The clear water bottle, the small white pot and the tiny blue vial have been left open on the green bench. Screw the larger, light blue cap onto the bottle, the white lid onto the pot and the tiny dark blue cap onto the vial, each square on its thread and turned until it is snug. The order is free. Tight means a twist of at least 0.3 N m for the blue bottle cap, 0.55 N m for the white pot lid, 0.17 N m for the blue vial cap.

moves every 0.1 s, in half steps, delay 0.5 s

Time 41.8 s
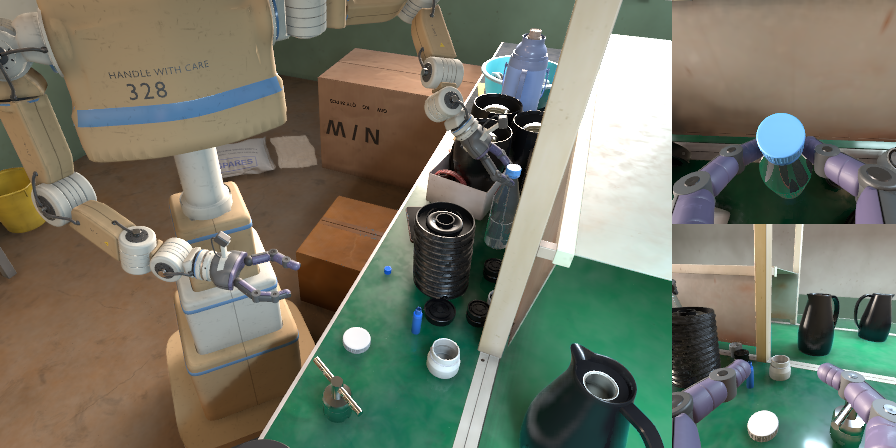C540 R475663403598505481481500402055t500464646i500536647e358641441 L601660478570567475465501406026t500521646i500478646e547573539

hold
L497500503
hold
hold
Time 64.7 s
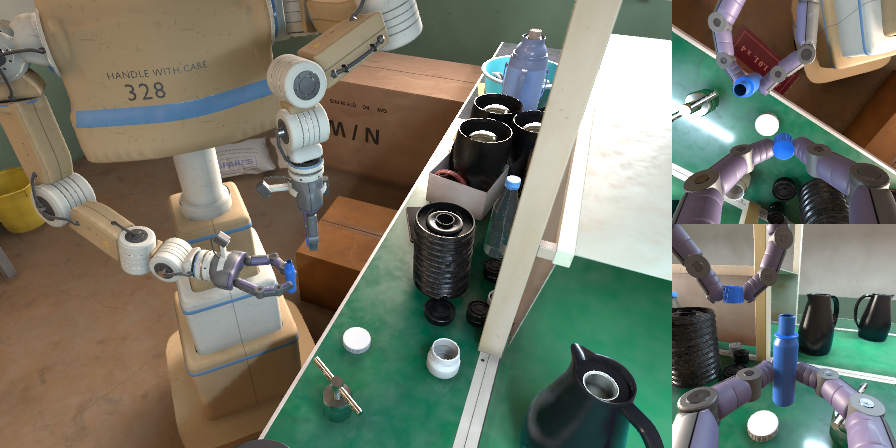C540 R475663403598505481481500402012t500486645i500515646e358641441 L486646411500600501481500598012t500514646i500486646e519555446

L492504499
L496500501
hold
hold
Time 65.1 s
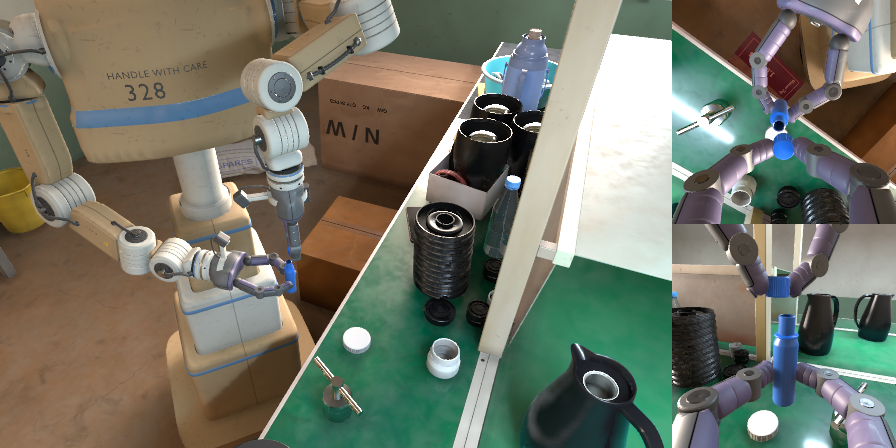C540 R475663403598505481481500402012t500486645i500515646e358641441 L478644404500600500476500597012t500514646i500486646e510555441

hold
hold
hold
L501498504
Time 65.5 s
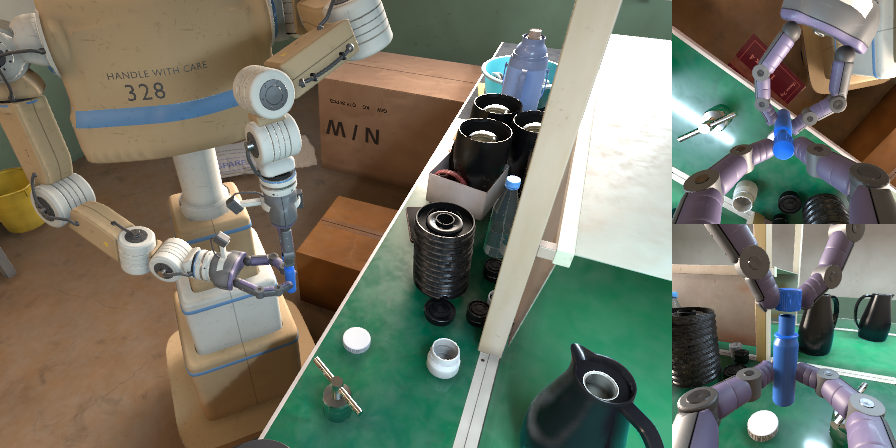C540 R475663403598505481481500402012t500486645i500515646e358641441 L476646402500600500476500597012t500514646i500486646e508557440

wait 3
L501498503
L502500501
L500504500
L499508502
L499510504
L499510504
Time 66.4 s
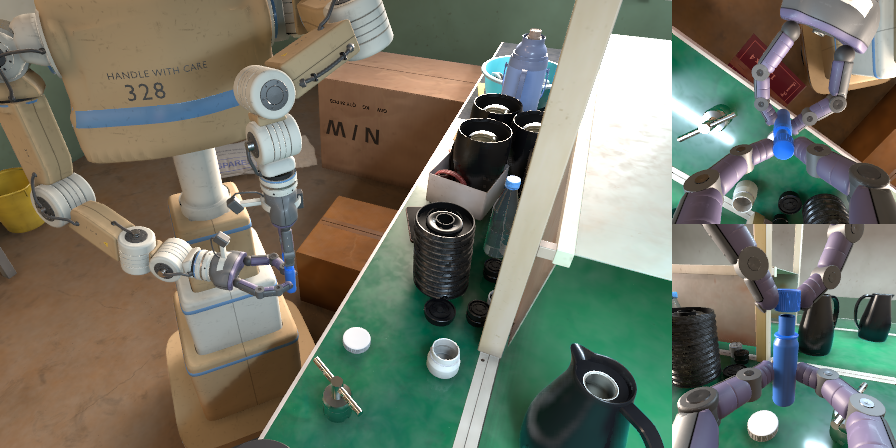C540 R475663403598505481481500402012t500486645i500515646e358641441 L476646403500600500476500597012t500514646i500486646e509557440

L499508502
L499504502
hold
hold
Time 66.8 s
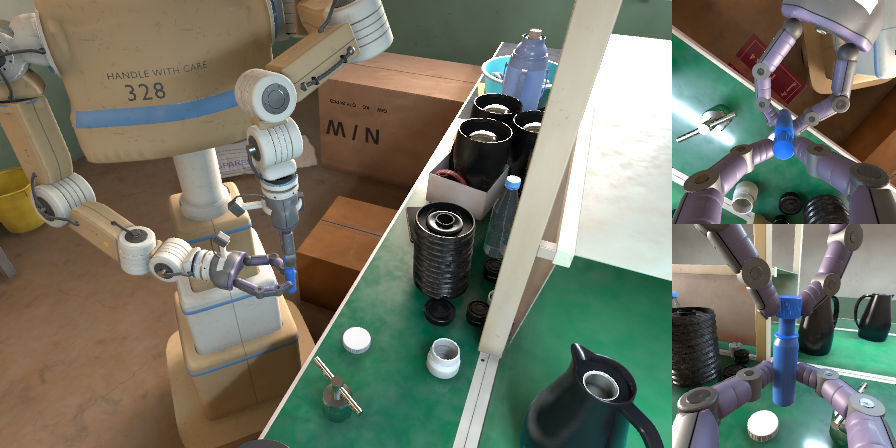C540 R475663403598505481481500402012t500486645i500515646e358641441 L476648402500600500476500597012t500514646i500486646e509558440

Rt500524487i500466481 L499498502500510500500t500483492i500524488
Rt500530482i500458473 L499498502500522500500t500474485i500537477
Rt500530481i500457471 L499498502500542500500t500469482i500543471
L499498502500562500500i500543470e492486499
